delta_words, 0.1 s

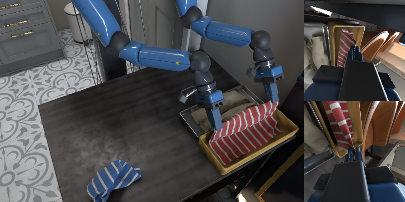R 219 666 461, 31 75 -59, 34 -67 -66, 9. L 454 666 582, 30 75 -59, 34 -67 -66, 3. Base. Camera 790, 0 76 65, 100 1 0

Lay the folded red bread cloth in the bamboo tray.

R left 6 down 10 away 11 tipaway 1 tipleft 1 close 1 L left 5 down 11 away 12 tipaway 1 tipleft 1 open 2 B500500500
